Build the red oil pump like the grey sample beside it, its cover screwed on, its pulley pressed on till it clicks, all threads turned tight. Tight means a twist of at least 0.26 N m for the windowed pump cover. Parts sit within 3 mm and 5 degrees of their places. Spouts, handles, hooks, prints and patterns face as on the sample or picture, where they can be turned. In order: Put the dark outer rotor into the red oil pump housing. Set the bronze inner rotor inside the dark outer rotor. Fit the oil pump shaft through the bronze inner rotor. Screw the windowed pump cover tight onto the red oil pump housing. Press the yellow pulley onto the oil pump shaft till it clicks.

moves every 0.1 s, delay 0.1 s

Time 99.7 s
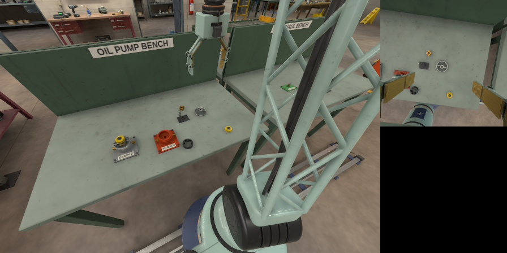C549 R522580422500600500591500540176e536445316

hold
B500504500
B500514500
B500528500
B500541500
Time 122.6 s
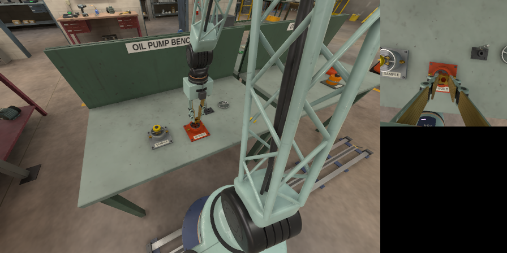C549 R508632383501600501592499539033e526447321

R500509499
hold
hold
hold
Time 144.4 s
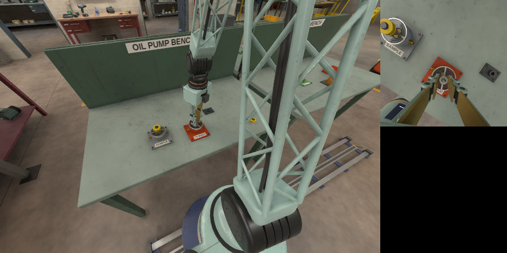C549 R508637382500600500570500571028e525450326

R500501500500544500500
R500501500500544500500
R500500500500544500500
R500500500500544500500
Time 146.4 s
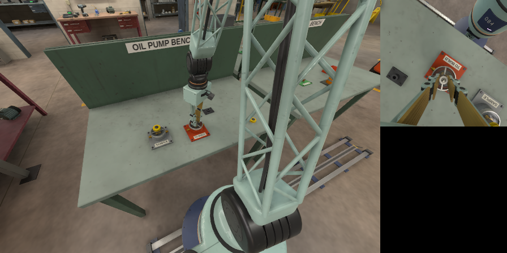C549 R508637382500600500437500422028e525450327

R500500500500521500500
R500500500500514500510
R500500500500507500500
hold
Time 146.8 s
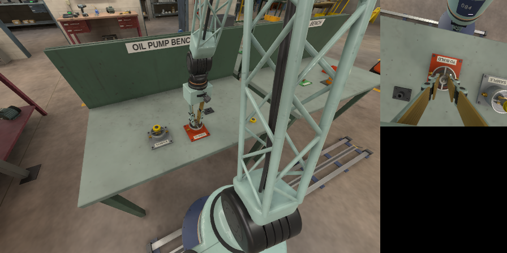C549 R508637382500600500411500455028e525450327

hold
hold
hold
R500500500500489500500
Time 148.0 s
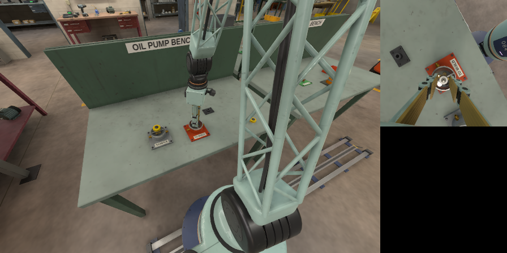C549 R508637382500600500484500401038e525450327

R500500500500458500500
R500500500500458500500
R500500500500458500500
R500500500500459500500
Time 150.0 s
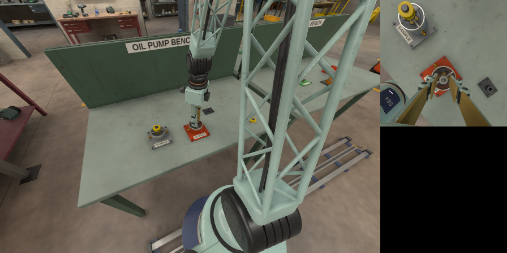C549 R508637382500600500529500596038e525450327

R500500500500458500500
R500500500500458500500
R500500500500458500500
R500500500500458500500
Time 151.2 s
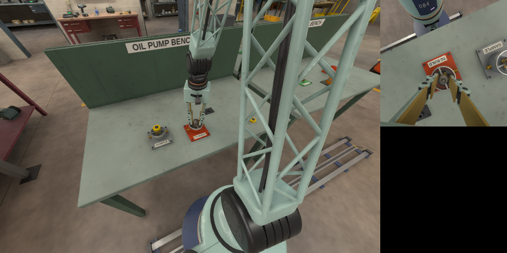C549 R508637382500600500401500513038e524450327

R500500500500485500500
R500500500500493500500
hold
hold
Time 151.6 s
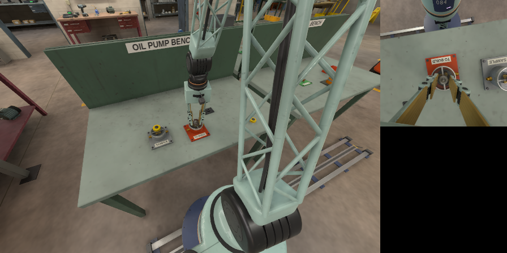C549 R508637382500600500401500488038e524450327

R500500500500500500480
hold
hold
hold
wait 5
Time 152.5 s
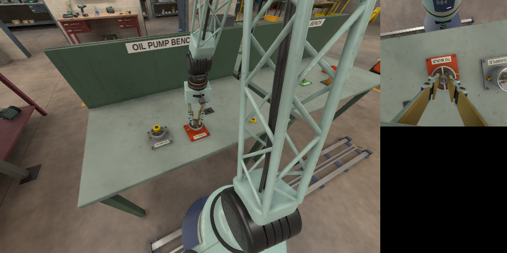C549 R508637382500600500401500488028e524450327

hold
R500500500500511500500
R500500500500524500500
R500500500500534500500
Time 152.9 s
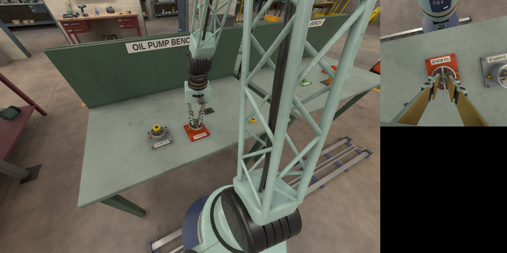C549 R508637382500600500400500498028e524450327

R500500500500540500500
R500500500500542501500
R500500500500543501500
R500500500500543500500
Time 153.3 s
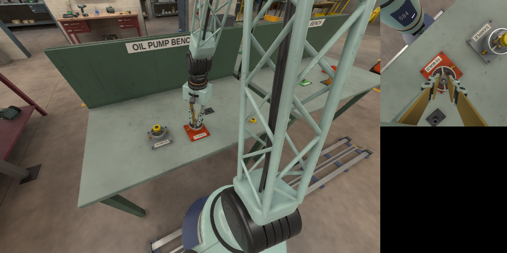C549 R508637382500600500411500546028e524450327

R500500500500544500500
R500500500500544500500
R500500500500543500500
R500500500501543500500
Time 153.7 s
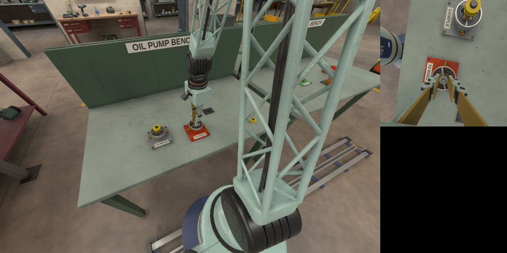C549 R508637382500600500462500593028e524450327

R500500500501543500500
R500500500501544500500
R500500500501544500500
R500500500501543500500
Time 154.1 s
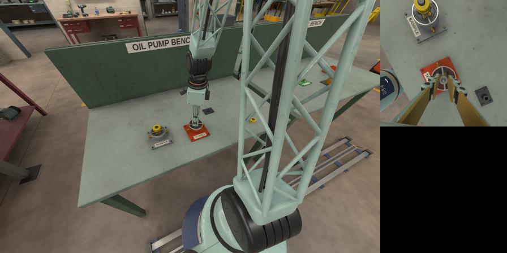C549 R508637382500600500524500597028e524450327

R500500500501543500500
R500500500501543500500
R500500500501543500500
R500500500501543500500
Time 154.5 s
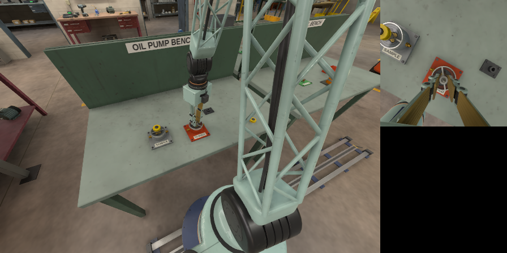C549 R508637382500600500576500565028e525450327

R500500500501543500500
R500500500500543500500
R500500500500544500500
R500500500500544500500
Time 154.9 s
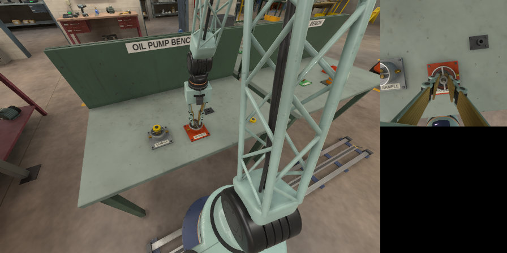C549 R508637382500600500600500509028e525450327

R500500500500543500500
R500500500500543500500
R500500500500544500500
R500500500500543500500
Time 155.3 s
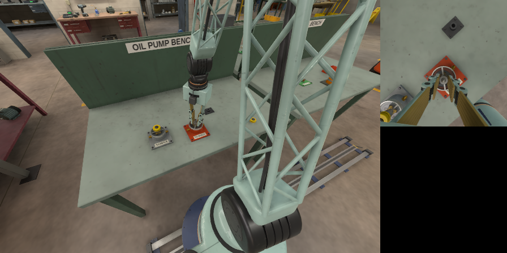C549 R508637382500600500586500448028e525450327

R500500500500543500500
R500500500500543500500
R500500500500544500500
R500500500500544500500
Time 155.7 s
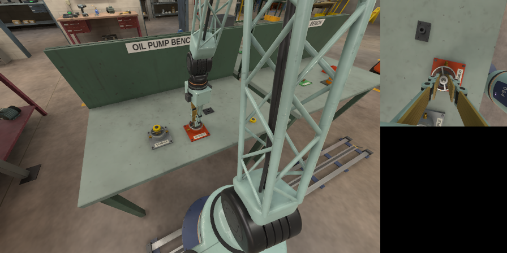C549 R508637382500600500540500408028e525450327

R500500500500543500500
R500500500500543500500
R500500500500543500500
R500500500500544500500
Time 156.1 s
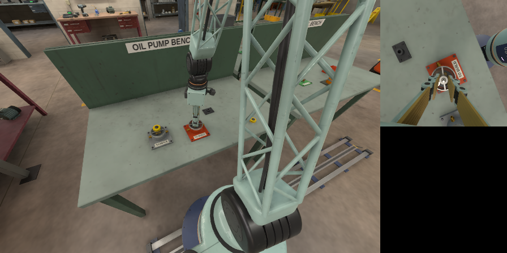C549 R508637382500600500478500402028e524450327

R500500500500544500500
R500500500500542500500
R500500500500537500500
R500500500500530500500
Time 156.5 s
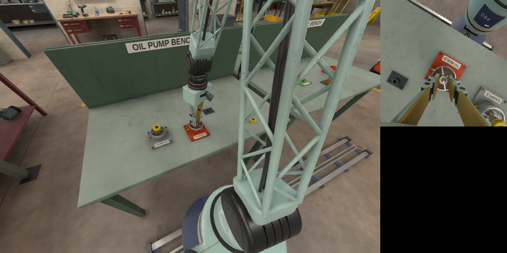C549 R508638382500600500426500433028e524450327

R500500500500521500500
R500500500500512500510
R500500500500505500500
hold
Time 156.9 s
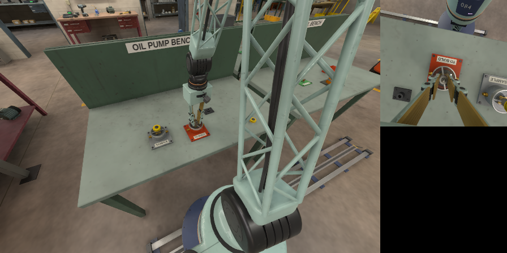C549 R508638382500600500411500455028e524450327

hold
hold
hold
R500500500500489500500
R500500500500477500500
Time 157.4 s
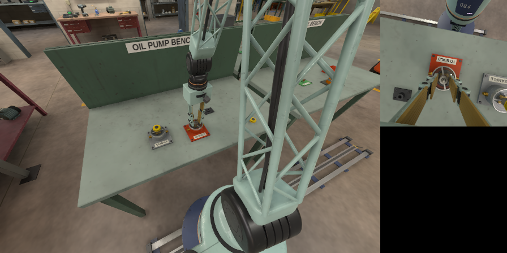C549 R508638382500600500411500455038e524450327

R500500500500467500500
R500500500500461500500
R500500500500458500500
R500500500500458500500
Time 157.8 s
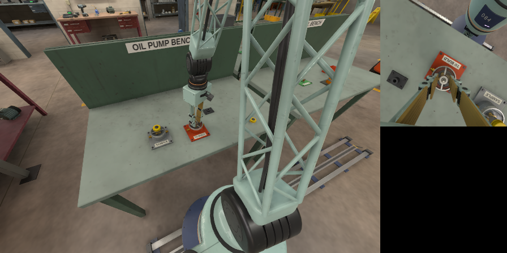C549 R508638382500600500431500427038e524450327

R500500500500458500500
R500500500500458500500
R500500500500459500500
R500500500500459500500
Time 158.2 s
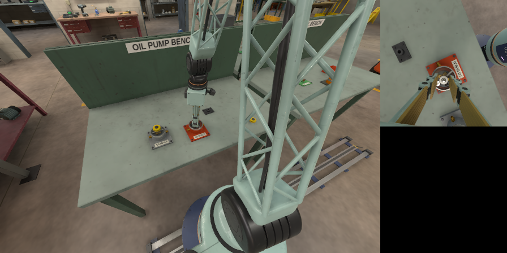C549 R508638382500600500486500401038e524450327

R500500500500458500500
R500499500500458500500
R500499500500458500500
R500500500500458500500
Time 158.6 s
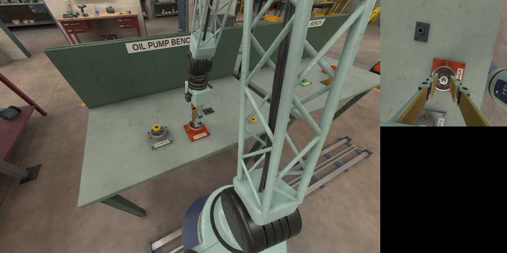C549 R508637382500600500550501414038e525450327

R500501500500458500500
R500500500500458499500
R500500500500459499500
R500500500500459500500
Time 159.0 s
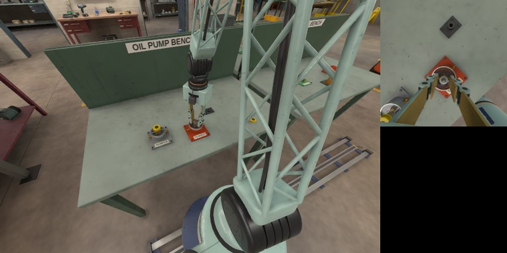C549 R508637382500600500591500458038e524450327

R500500500500458500500
R500500500500458500500
R500500500500458500500
R500500500500458500500
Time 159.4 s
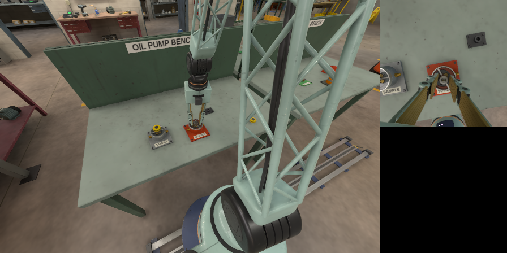C549 R508637382500600500599500517038e525450327

R500500500500458500500
R500500500500459499500
R500500500500459499500
R500500500500458500500
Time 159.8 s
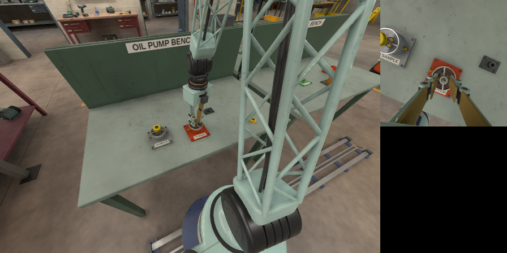C549 R508638382500600500577500564038e525450327

R500500500500458500500
R500500500500458500500
R500500500500458500500
R500500500500458500500
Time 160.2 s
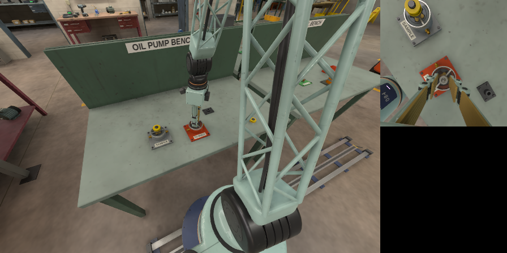C549 R508637382500600500520500598038e524450327

R500500500500459500500
R500500500500459500500
R500500501500458500500
R500500500500458500500
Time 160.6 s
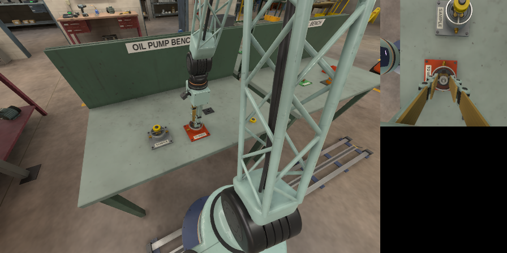C549 R508637382500600500461500592038e524450327

R500500500500458500500
R500500500500459500500
R500500500500458500500
R500500500500458500500
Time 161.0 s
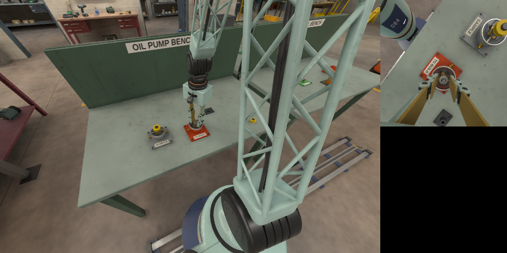C549 R508638382500600500416500554038e525450327

R500500500500462500500
R500500500500468500500
R500500500500476500500
R500500500500484500500
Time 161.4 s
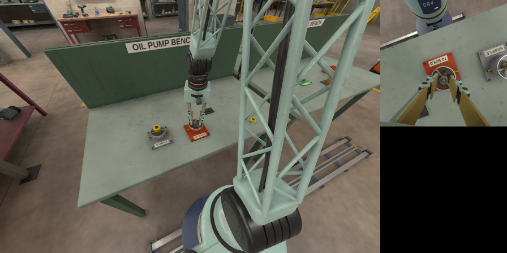C549 R508637382500600500400500507038e525450327

R500500500500492500500
hold
hold
R500500500500501500480
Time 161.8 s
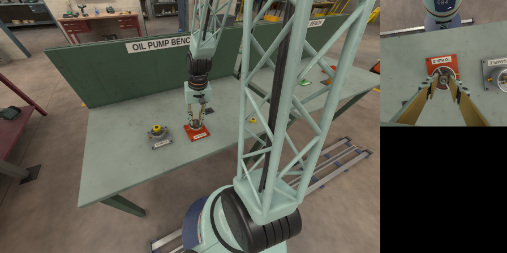C549 R508638382500600500401500487038e525450327

hold
hold
hold
hold
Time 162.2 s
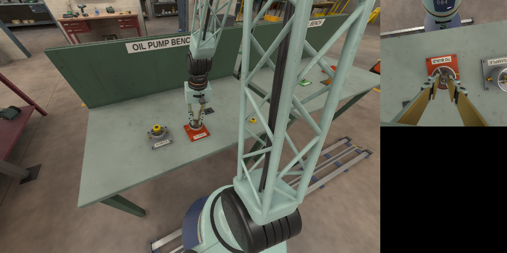C549 R508637382500600500401500487028e524450327

hold
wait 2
R500500500500511500500
R500500500500523500500
R500500500500533500500
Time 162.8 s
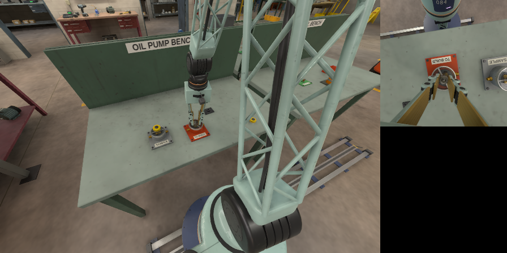C549 R508637382500600500400500492028e525450327

R500500500500539500500
R500500500500542500500
R500500500500542500500
R500500500500542500500
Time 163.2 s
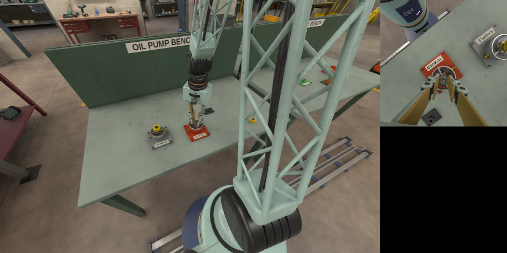C549 R508638382500600500410500544028e525450327

R500500500500542500500
R500500500500542500500
R500500500500542500500
R500500500500542500500
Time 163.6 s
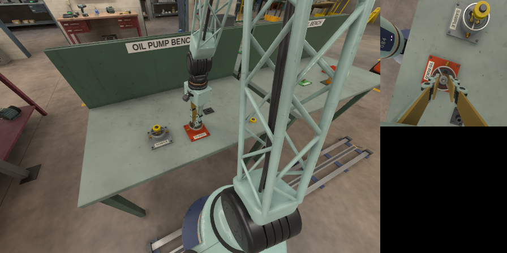C549 R508638382500600500451500587028e525450327

R500500500500542500500
R500500500500542500500
R500500500500543500500
R500500500500543500500
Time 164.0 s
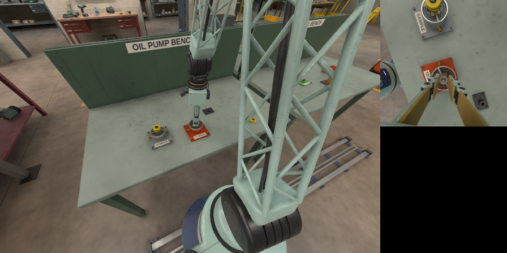C549 R508638382500600500510500600028e525450327

R500500500500542500500
R500500500500542500500
R500500500500542500500
R500500500500542500500
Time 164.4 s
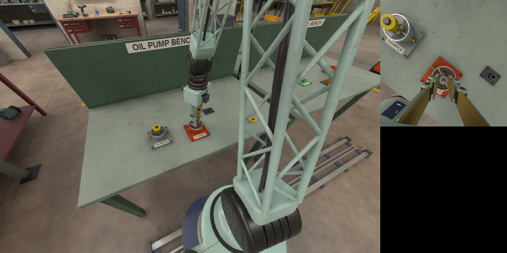C549 R508638382500600500565500576028e524450327

R500500500500542500500
R500500500500542500500
R500500500500542500500
R500500500500542500500
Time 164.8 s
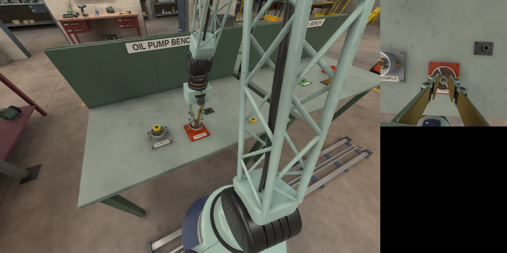C549 R508638382500600500595500532028e524450327

R500500500500542500500
R500500500500542500500
R500500500500543500500
R500500500500543500500
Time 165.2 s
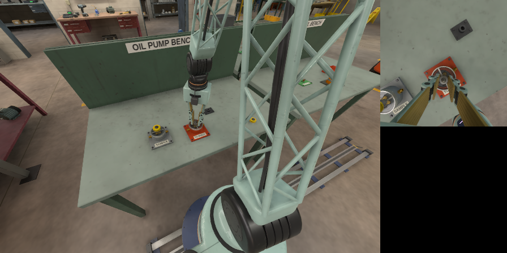C549 R508638382500600500594500465028e524450327

R500500500500541500500
R500500500500536500500
R500500500500530500500
R500500500500524500500
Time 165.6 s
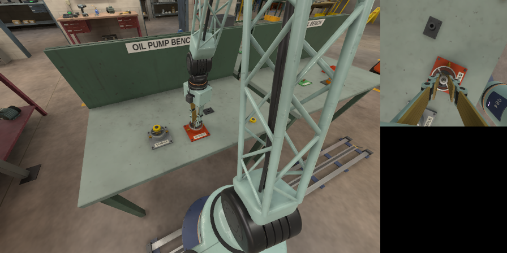C549 R508638382500600500559500419028e524450327

R500500500500520500500
R500500500500517500500
R500500500500516500500
R500500500500517500500
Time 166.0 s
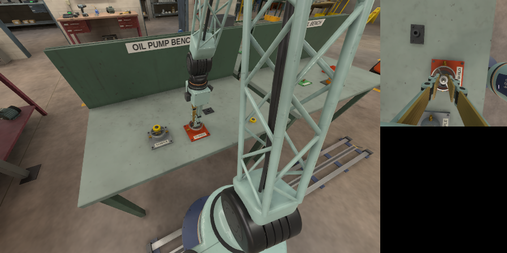C549 R508638382500600500532500405028e524450327

R500500500500517500500
R500500500500517500500
R500500500500517500500
R500500500500517500500
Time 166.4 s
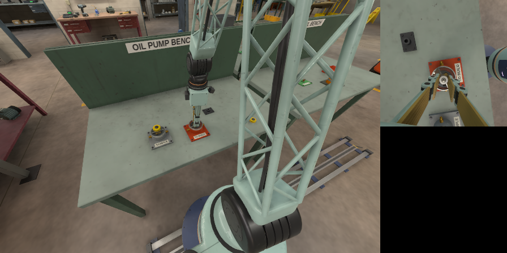C549 R508638382500600500511500401028e524450327

R500500500500516500500
R500500500500516500500
R500500500500517500500
R500500500500517500500
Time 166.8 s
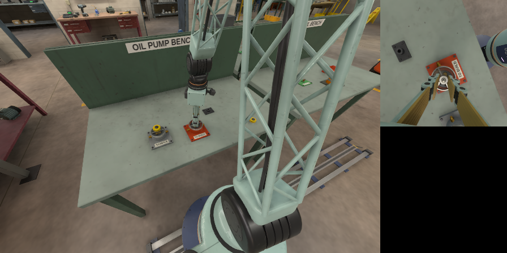C549 R508638382500600500484500401028e524450327

R500500500500517500500
R500500500500517500500
R500500500500517500500
R500500500500517500500
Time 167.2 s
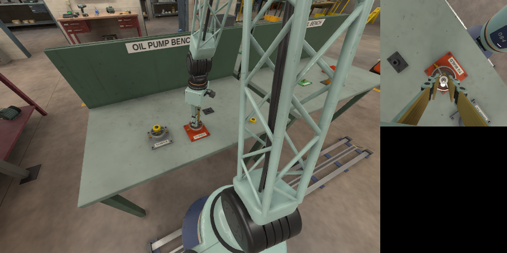C549 R508638382500600500463500407028e524450327

R500500500500517500500
R500500500500518500500
R500500500500517500500
R500500500500496500500
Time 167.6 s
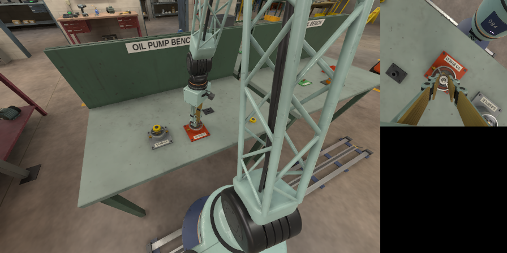C549 R508638382500600500439500420028e524450327

hold
hold
hold
hold
R500500500500505500500
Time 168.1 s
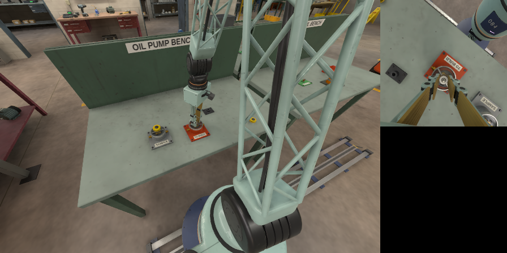C549 R508638382500600500442500419028e524450327

R500500500500511500500
R500500500500515500500
R500500500500514500500
R500500500500512500500
